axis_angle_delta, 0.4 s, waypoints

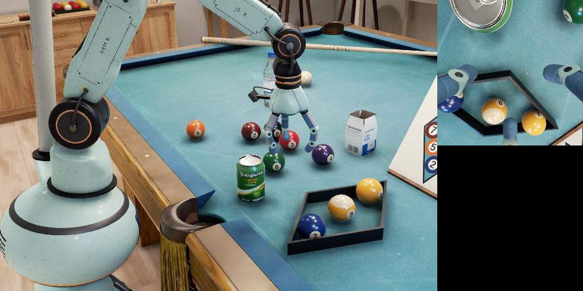R 421 -200 158, 1 -1 -100, 99 11 1, 79, tips 0 -48 147, 41 24 147, -41 24 146. Base. Camera -173 -1098 664, 37 83 -42, 90 -43 -6

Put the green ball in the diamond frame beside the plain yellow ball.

position: 3.5 11.1 -2.0; rotation: 0.13 -0.06 -0.99 4.7; gripper: 8.0; thumb: 0.0 0.0 0.0; index: 0.0 0.0 0.0; middle: -0.1 0.1 0.0
